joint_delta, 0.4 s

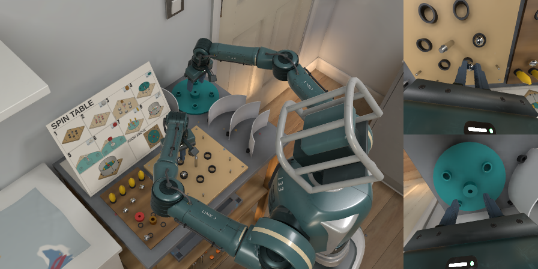R joints 95 34 -106 49 -83 74 -155, 648 -337 76, 17 -3 -98, 17 99 0, 56. L joints 92 5 -101 70 96 -81 33, 509 -18 52, -1 0 -100, 50 86 0, 18. Torso joints 344. Base. Camera 12 646 1282, 31 -52 -80, -84 -54 2

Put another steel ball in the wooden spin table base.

L484484497483489512501482 B500500500
